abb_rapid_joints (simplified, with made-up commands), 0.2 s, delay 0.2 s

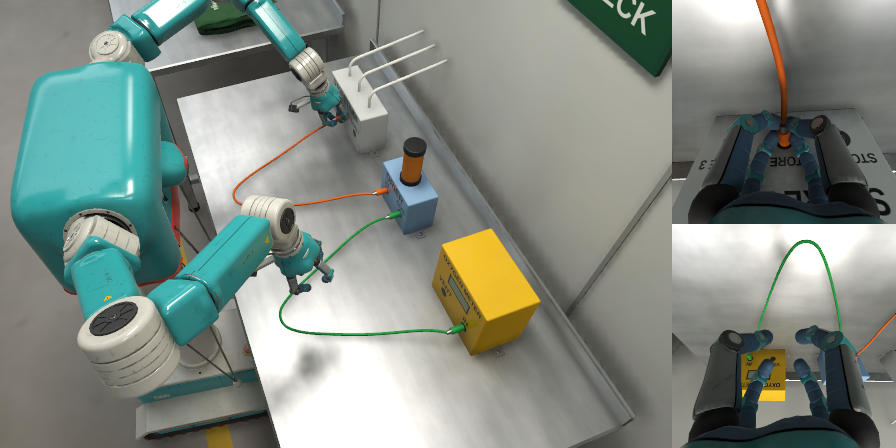R joints 132 91 -123 132 99 -63 5, 382 -315 224, 29 4 -96, 56 81 20, 38, tips 0 -25 123, 26 0 123, 0 26 123, -26 0 123. L joints 99 56 -117 97 -99 46 -154, 550 279 52, 35 5 -94, -72 65 -23, 10, tips 0 9 122, 11 0 121, 0 -14 122, -15 0 122. Torso joints 461. Base. Camera 327 -851 1107, 11 58 -80, 98 -20 -1
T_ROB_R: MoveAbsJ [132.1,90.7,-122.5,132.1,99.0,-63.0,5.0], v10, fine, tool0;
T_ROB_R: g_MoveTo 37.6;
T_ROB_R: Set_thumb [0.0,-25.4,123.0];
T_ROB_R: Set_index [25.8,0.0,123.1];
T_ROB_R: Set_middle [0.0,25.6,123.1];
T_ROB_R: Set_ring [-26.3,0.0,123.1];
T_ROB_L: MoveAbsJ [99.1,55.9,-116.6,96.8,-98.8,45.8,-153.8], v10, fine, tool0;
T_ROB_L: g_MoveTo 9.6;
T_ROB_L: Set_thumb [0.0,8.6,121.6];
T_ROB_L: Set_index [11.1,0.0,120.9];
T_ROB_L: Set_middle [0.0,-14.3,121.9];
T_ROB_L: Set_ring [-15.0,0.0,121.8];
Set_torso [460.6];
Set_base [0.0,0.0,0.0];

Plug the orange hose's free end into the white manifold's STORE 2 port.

T_ROB_R: MoveAbsJ [132.0,90.6,-122.6,132.0,99.0,-62.9,4.9], v10, fine, tool0;
T_ROB_R: g_MoveTo 37.7;
T_ROB_R: Set_index [25.9,0.0,123.1];
T_ROB_R: Set_middle [0.0,25.9,123.2];
T_ROB_R: Set_ring [-26.5,0.0,122.8];
T_ROB_L: MoveAbsJ [99.8,55.9,-117.5,97.5,-100.3,44.8,-152.2], v30, fine, tool0;
T_ROB_L: g_MoveTo 0.0;
T_ROB_L: Set_thumb [0.0,-22.4,93.5];
T_ROB_L: Set_index [-27.1,0.0,79.2];
T_ROB_L: Set_middle [0.0,28.1,78.7];
T_ROB_L: Set_ring [25.9,0.0,80.2];
